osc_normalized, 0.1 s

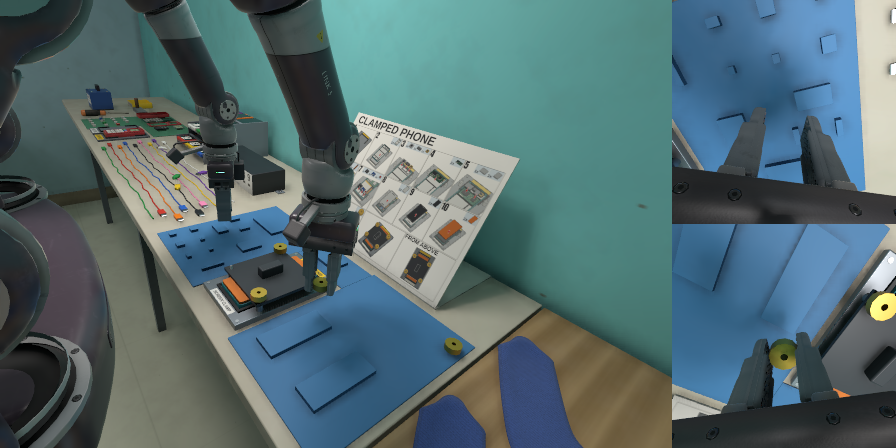R 431 -76 76, 0 -1 -100, -63 78 -1, 25. L 418 264 64, 0 0 -100, 43 90 0, 36. Base. Camera 137 -439 421, 58 67 -46, 78 -62 8

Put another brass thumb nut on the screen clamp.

[-0.048, 0.113, -0.001, 0.007, 0.001, 0.173, 1.00, 0.000, 0.000, 0.000, 0.000, 0.000, 0.000, 0.24, 0.000, 0.000, 0.000]
